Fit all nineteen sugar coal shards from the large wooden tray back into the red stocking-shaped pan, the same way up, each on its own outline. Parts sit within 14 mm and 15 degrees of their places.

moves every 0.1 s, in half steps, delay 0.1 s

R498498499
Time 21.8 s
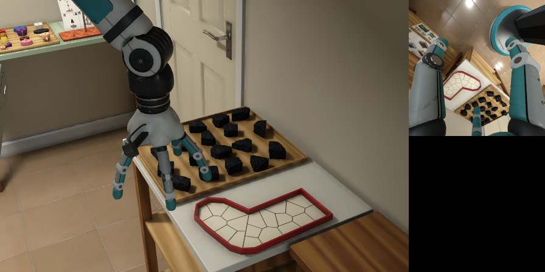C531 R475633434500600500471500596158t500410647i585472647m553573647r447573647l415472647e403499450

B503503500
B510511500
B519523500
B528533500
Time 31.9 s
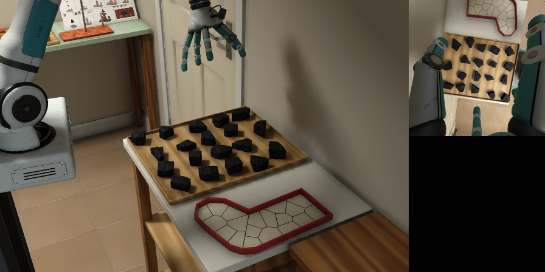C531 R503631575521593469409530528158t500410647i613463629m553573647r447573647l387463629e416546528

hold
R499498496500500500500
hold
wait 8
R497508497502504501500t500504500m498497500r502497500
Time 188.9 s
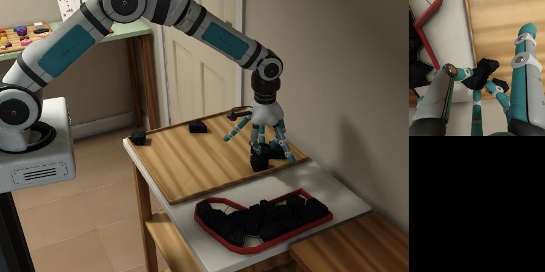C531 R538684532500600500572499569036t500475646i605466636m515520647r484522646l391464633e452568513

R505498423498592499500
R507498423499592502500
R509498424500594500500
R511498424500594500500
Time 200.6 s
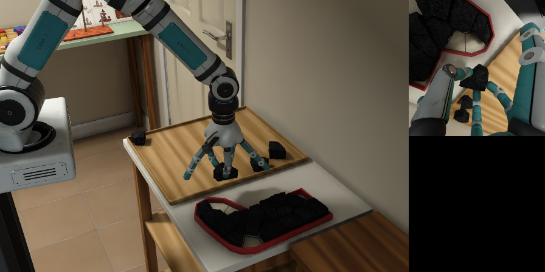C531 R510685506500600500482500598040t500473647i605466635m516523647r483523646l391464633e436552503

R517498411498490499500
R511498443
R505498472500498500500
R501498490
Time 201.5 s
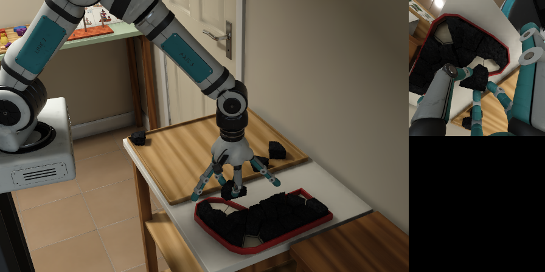C531 R513685493500600500477500597040t500474647i605466635m516523647r483523646l391464633e438553497

R499498502
hold
hold
hold
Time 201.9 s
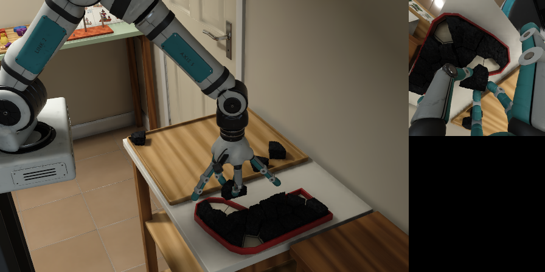C531 R513685493500600500477500597040t500474647i605466635m517523647r483523646l391464633e438553497

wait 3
R498512499501496498500
R498524499
R497528497500498500500
R499526498
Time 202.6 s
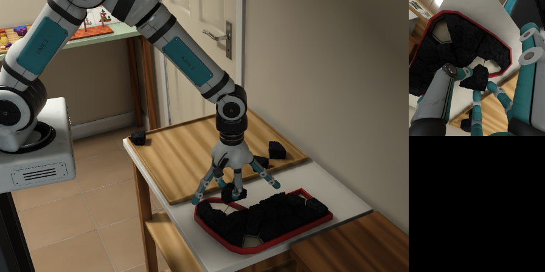C531 R513690493500600500475500597040t500474647i605466635m517523647r483523646l391464633e440555497

R498522499
R498522499
R498518499498498499500
R496514499497498497500
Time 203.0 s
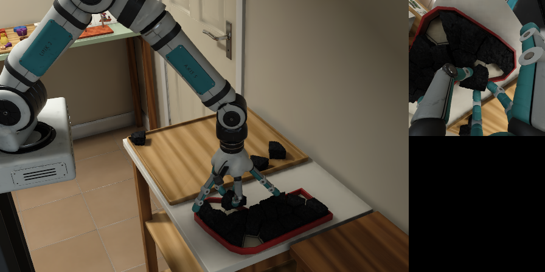C531 R513695493500600500475500597040t500474647i605466635m517523647r483523646l391464633e443557497

R494508498495498495500
R493504496493500494500
R493506496489502493500
R494510498488502491500
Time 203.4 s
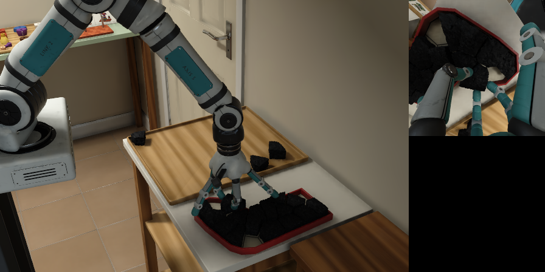C531 R512697492504600494475507596040t500474647i605466635m517524647r483523646l391464633e443557498

R493510502488502489500
R493508502488502489500
R496506501492500492500
R498506501495500497500
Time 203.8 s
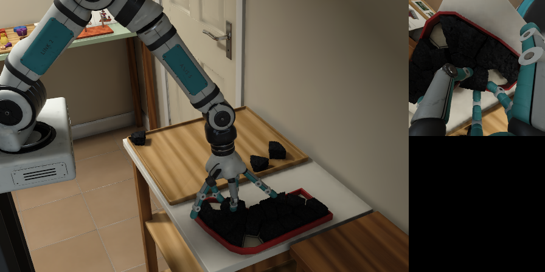C531 R512699493512598486476516596040t500474647i605466635m517524647r483523646l391464633e442556501

R498504501
R498502501498500499500
hold
R498500499
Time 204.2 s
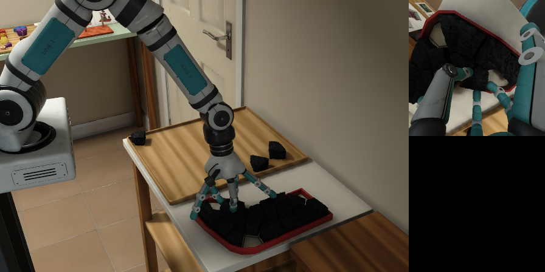C531 R511700493512598485476518596040t500474647i605466635m517524647r483523646l391464633e442557501

hold
hold
Rt500502499m498498499
R501496498t500501500m499499500r501500500
R502496494t500499500m501500500r500501500
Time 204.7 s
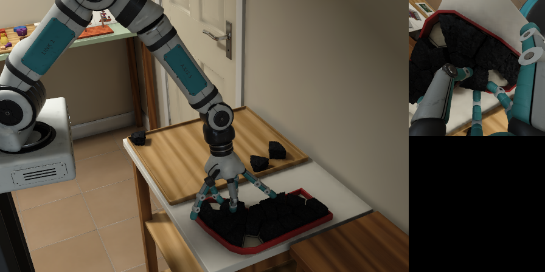C531 R511700493512598485476518596040t500474647i605466635m516524647r483523646l391464633e443557501

R504496493m501500500r499501500
R502496494t500499500m501501500r499501500
R501494496t500499500r499501500
R499490498t500496500i501500499m502503500r498503500l499500499
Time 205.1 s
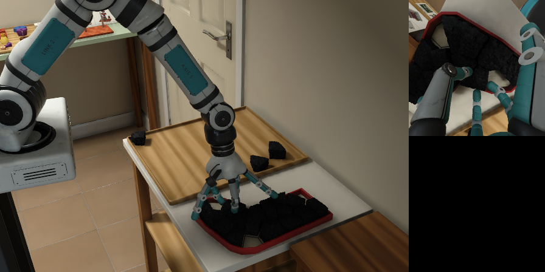C531 R512699492512598485476518596043t500472647i605466635m518525647r482525647l391464633e443557501

R498486499t500492500i504499497m503505500r496505500l498499498
R500480500t500490499i505498496m505507499r494508500l497499497
R501476504502502501500t500489499m506508499r493509500
R509474521504508501500t500489500i504499497m507509500r493510500l496499496
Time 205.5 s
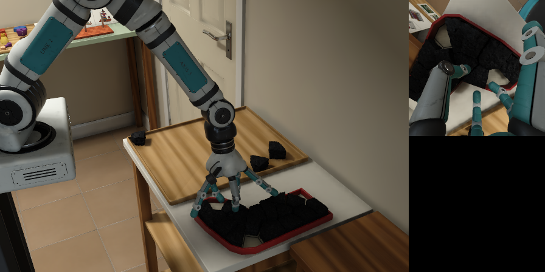C531 R512696492512598485477518596058t500464647i609465632m521530647r478530647l391464632e440555501

R520474542503516503500t500492500i503499498m505506500
R533482573505528503500m503504500r498503500
R541492595509538504500l497499497
R547496605511542505500
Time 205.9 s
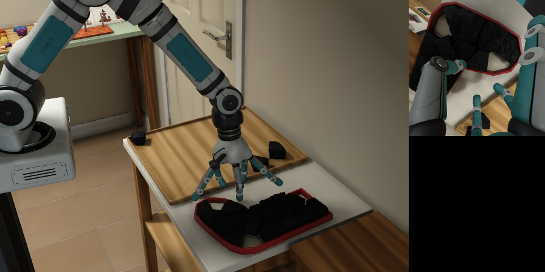C531 R518692504508599487492514599076t500454647i613463629m527537647r472538647l390464632e443558507

R549498608513542505500
R548502610514542504500
R549504608514542502500
R543504596512538501500
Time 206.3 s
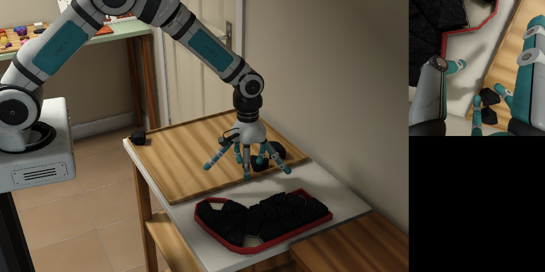C531 R529692529501600494524506597077t500454646i612464630m527537647r473538647l390464632e451567516

R535504579510532501500
R522504551506520500500
R510502523504510499500
R502500507
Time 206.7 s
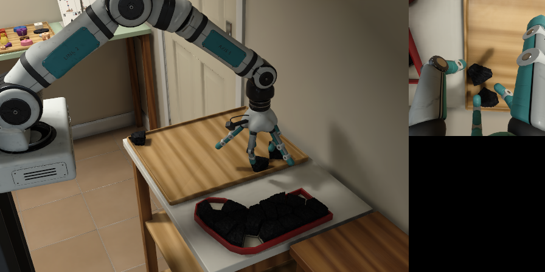C531 R535694544500600499543501590077t500454646i612464630m527537647r473538647l390464632e455573521

R500498500
hold
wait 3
R499498496
hold
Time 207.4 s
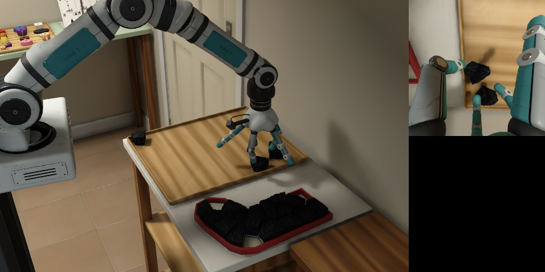C531 R536694545500600500544500590077t500454646i612464630m527537647r473538647l390464632e455573521

hold
hold
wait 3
R501508498500502500500t500503500m498497500r502497500
R501520498t500505500m497496500r503496500
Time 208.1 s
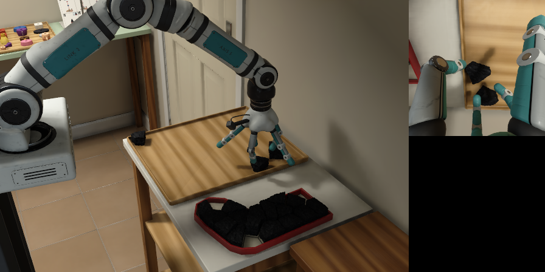C531 R536694544500600500544500590076t500454646i612464630m527537647r473537647l390464632e455574521

R501528498m497496500r503496500
R499528498t500505500m497496500r503496500
R499522498t500505500m497496500r503496500
R498514499t500505500m497496500r503496500
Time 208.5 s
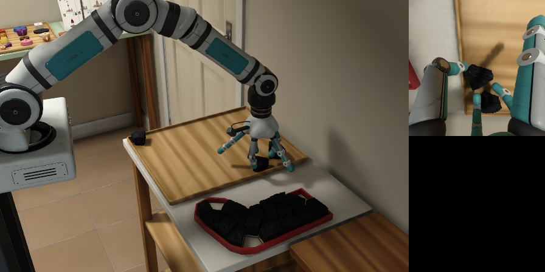C531 R536701544500600500545500589063t500461646i612464630m523532647r476532647l390464632e457577521

R498506499t500505500m497496500r503496500
Rt500505500m497496500r503496500
R499498498t500505500m497496500r503496500
Rt500499500m500499500r503496500
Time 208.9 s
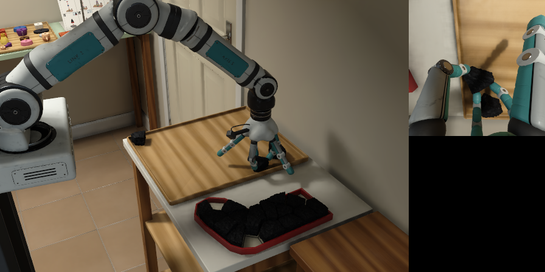C531 R536702544500600500545500589054t500466647i612464630m521529647r479529647l390464632e457578521

Rt500502499m499498499r501498499l498499498
Ri498501502l499500499
R499496498t500505499i497501502m498498499l501500500
R499492498t500504499i497501503
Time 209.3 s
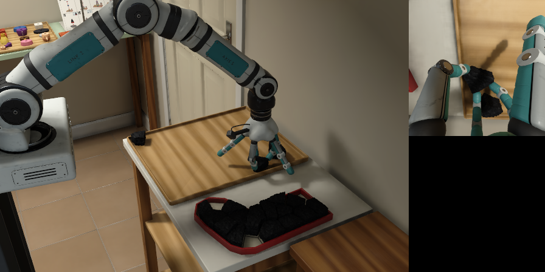C531 R536702544500600500545500589053t500465647i611464631m520528647r480528647l391465633e457578521

R499476498
R495460495i496501503m500497499r501497499l498499498
R485450479500498500500i499500501
R471448459500494500500
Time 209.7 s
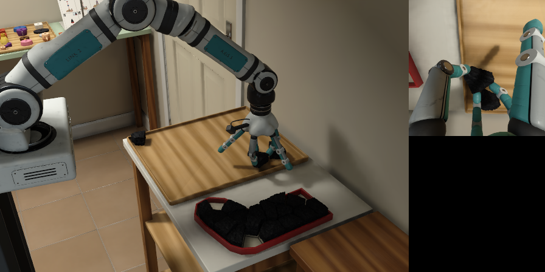C531 R535694543500600500544500590053t500466647i607465634m520528647r480528646l395466636e454573520

R453452434500490500500i499500501
R440460414500488500500i500500499r501498500
R431476406500486500500
R430488403500486500500
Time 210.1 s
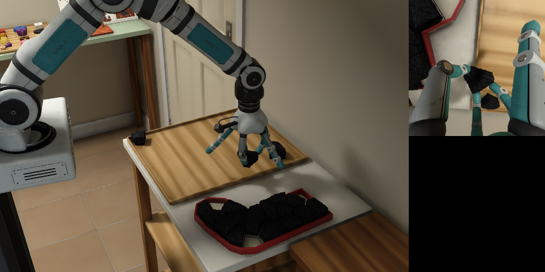C531 R521686523501600500535499594053t500466647i606466636m520528646r480528647l395465636e444559511

R430496403499486502500
R430498403499486502500
R438498414499488502500
R448498429499490502500
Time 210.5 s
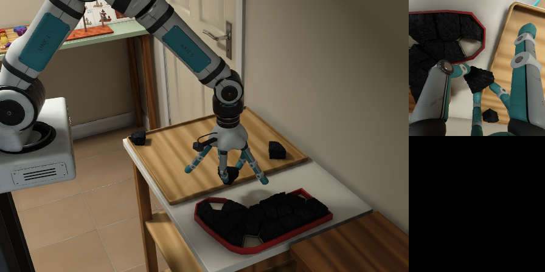C531 R508686506500600501526499596053t500466647i605466636m521528646r480528647l395465636e436551502

R464500454498494499500
R481500477498496499500
R494498492
R497498497
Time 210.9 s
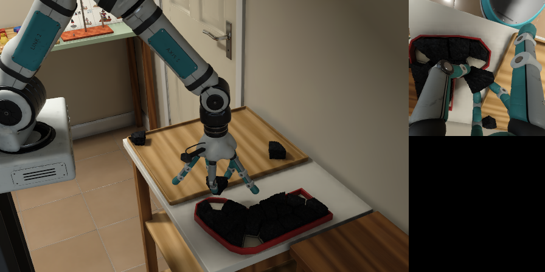C531 R503686499500600500523500597053t500466647i605466636m521528646r480528647l395465636e433550500

hold
hold
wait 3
Ri504499497m499498500r500497499
hold
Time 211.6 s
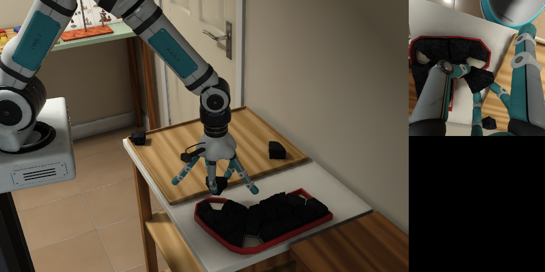C531 R503686499500600500523500597053t500466647i605466636m521528647r480528647l395465636e433550500

hold
hold
R501510498
R501522496
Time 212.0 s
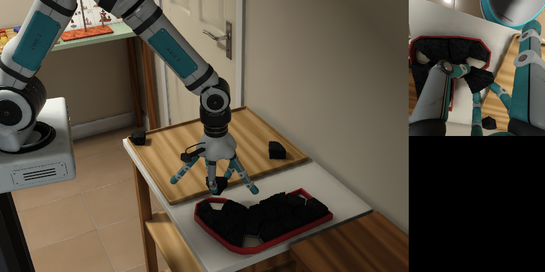C531 R503688499500600500523500597053t500466647i608465633m520528647r479528647l395465636e434550500

R501526496
R501524498
R500522500
R500522500
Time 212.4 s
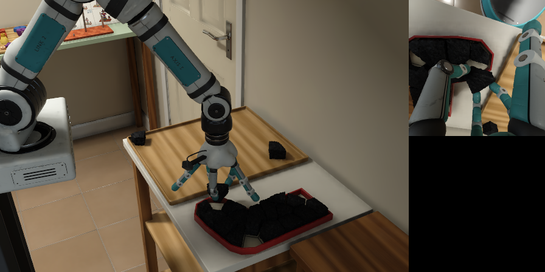C531 R504693499500600500523500597053t500466647i608465633m520528647r479528647l395465636e437553500

R500520500
R499516498498500499500
R496508493492502498500
R492502490488502497500
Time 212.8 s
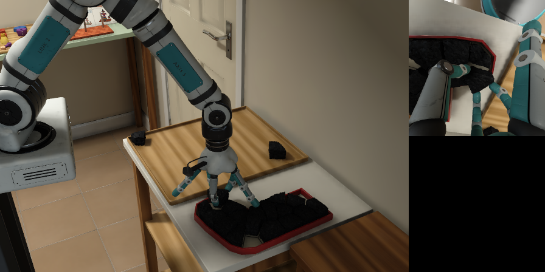C531 R504697498500600498523502597053t500466647i608465633m520528647r479528647l395465636e440554500

R495504497486500498500
R495510503482500499500
R497510505482502499500
R497508505482502497500
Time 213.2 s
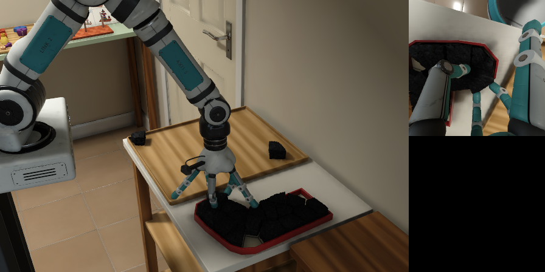C531 R503699498501599485524514596053t500466647i608465633m520528647r479528647l395465636e441555503

R497506503486500498500
R497506503
R499504502498500499500
R499502502
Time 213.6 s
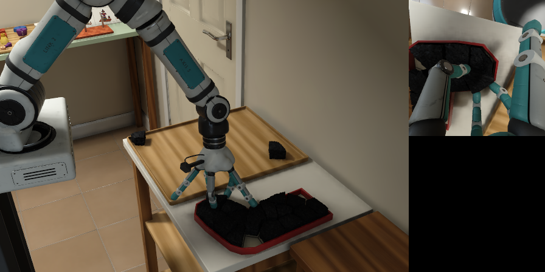C531 R503700499502598479524520595053t500466647i608465633m520528647r479528647l395465636e442556506

hold
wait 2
R499498498t500502500m500499500r500499500l498500499
R499496496t500499500m500499500r500499500l499500500
R500496494m500501500r500501500
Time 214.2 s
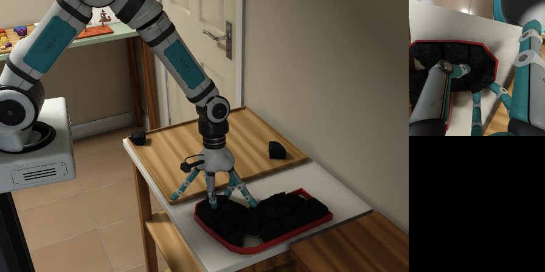C531 R503700499502598479524520595054t500465647i608465633m520528647r479528647l394465636e442556506

R500496492m501501500r499501500
R500496494t500499500
R499494496m501501500r499501500
R499490496t500495500i501500499m503504500r497504500l497499498
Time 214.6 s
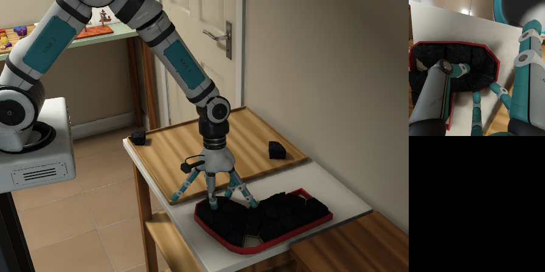C531 R503700498502598479524520595056t500464647i608465633m521529647r479529647l396466637e442556505

R501486498t500492500i503499497m505506500r495507500l494498495
R503480505500498500500t500492500m505507500r495507500
R510476517502494501500l495498495
R529474541504488501500m502503499l496499496
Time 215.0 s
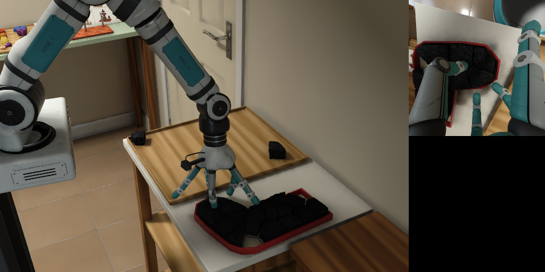C531 R504696498502598479523520595072t500456647i608465634m526535647r474535647l391464632e440555506

R548474562506484502500
R562482580508480502500
R571490593510476503500
R574496598510474503500
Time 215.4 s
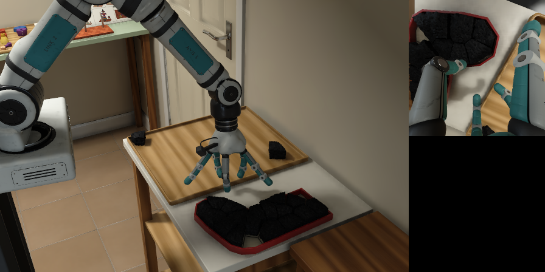C531 R516692514503599484510516598075t500455647i608465634m527537646r473537647l391465632e444559512

R574498598510476501500
R574500598512476501500
R576500598512474503500
R576502596509474504500
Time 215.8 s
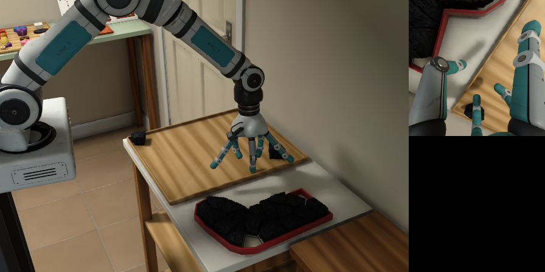C531 R532692536503600492491509599075t500455647i608465634m527537646r473537647l391465633e453570520

R573504593509476504500
R565504585510478503500
R552504569508482502500
R534504544506488502500
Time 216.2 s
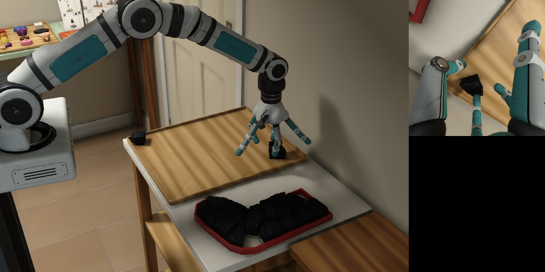C531 R548693556500600498473502596075t500455647i608465634m527537646r473537647l391465632e461588527

R517502521
R507498506502498499500
hold
Rl494500495
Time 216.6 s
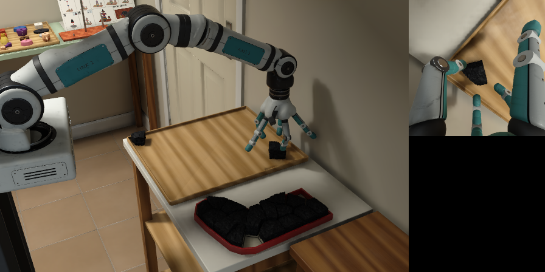C531 R551694560500600500470500595075t500455647i608465634m527537646r473537647l393463634e462592528

Rl493501494
Rl492501493
Rl491501492
hold
Rl490501491
Rl489501490
R500498500l489501489
Rl488501489
R500498500t500503499i505498495m499499500r502498499l491500491
R502504499t500506499m497496500r504495499l494500494
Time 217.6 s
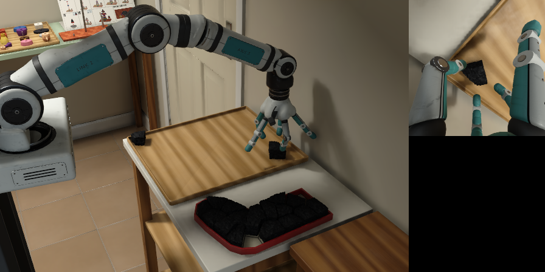C531 R551694560500600500471500596075t500455647i608465633m527537646r473537647l392464633e462592528

R502512499t500506500l495500495
R502518499m497496500r503496500
R502518499t500504500m497496500r503497500
R501514498t500505500i503499497r502497500
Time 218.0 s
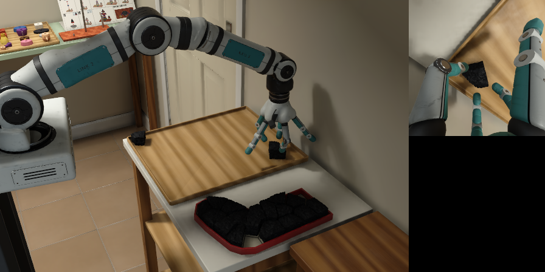C531 R551698561500600500470500595062t500462647i610464632m524532646r477532646l395464635e463594529

R499510498t500505500m497496500r502497500
R499506498t500505500m497496500r502497500
Rt500505500r502497500
Rt500501500m499499500r502497500
